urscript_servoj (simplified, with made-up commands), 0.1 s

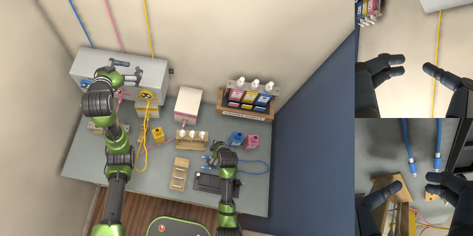R joints -10 13 98 7 -71 -164, 590 -80 867, -4 28 -96, -100 0 4, 38, tips 0 -28 130, 12 27 131, -12 26 131. L joints 12 61 112 -2 -104 -109, 706 279 1440, 77 -43 -47, 48 88 0, 29, tips 0 23 129, 12 -22 130, -12 -23 130. Torso joints 616. Base. Camera 249 28 2173, 37 8 -93, 19 -98 -1
right: servoj([-0.1718, 0.2215, 1.7084, 0.1155, -1.2339, -2.8613])
right: rq_move(179)
right: set_thumb([0.000, -0.028, 0.130])
right: set_index([0.012, 0.027, 0.131])
right: set_middle([-0.012, 0.026, 0.131])
left: servoj([0.2153, 1.0694, 1.9565, -0.0406, -1.8202, -1.8943])
left: rq_move(197)
left: set_thumb([0.000, 0.023, 0.129])
left: set_index([0.012, -0.022, 0.130])
left: set_middle([-0.012, -0.023, 0.130])
set_torso([0.616])
set_base([0.000, 0.000, 0.0000])

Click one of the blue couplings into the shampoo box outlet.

right: servoj([-0.1692, 0.2001, 1.6730, 0.1329, -1.1663, -2.8826])
right: rq_move(200)
right: set_thumb([0.000, -0.021, 0.128])
right: set_index([0.012, 0.021, 0.130])
right: set_middle([-0.012, 0.022, 0.130])
left: set_thumb([0.000, 0.024, 0.129])
left: set_index([0.012, -0.023, 0.130])
left: set_middle([-0.012, -0.022, 0.130])
set_base([0.000, 0.000, -0.0004])
